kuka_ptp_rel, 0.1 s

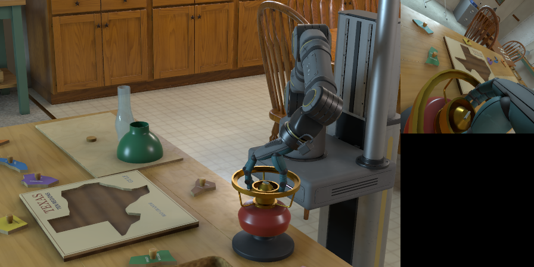R joints -53 36 4 72 -37 87 116, 410 327 145, 0 1 -100, 61 -80 0, 54, tips 12 6 105, 17 73 105, 3 72 105. Torso joints 482. Base. Camera 1151 1360 720, -46 -82 -34, -87 49 1

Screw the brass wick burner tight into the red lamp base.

PTP_REL {A1 1.69, A2 -4.72, A3 1.16, A4 7.08, A5 -2.23, A6 -8.55, A7 -7.18}
GRIP(57.7)
SET_thumb({thumb_x -0.1, thumb_y -1.6, thumb_z 0.0})
SET_middle({middle_x 0.0, middle_y 1.7, middle_z -0.1})
